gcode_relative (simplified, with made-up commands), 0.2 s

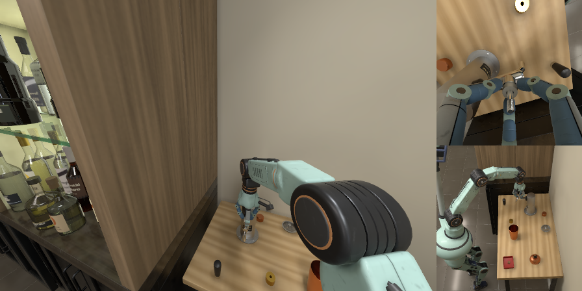R 555 67 205, -1 0 -100, -30 95 0, 26, tips 0 -20 146, 18 11 146, -19 11 147. Camera 67 207 727, 94 -3 -34, -3 -100 0

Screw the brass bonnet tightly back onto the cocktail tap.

G91 G1 X-0.1 Y0.0 Z2.4 A0.0 B0.0 C0.3 S30.7
M100 (thumb) 0.0 -6.0 0.0
M100 (index) 5.5 3.1 0.1
M100 (middle) -4.8 2.5 0.1
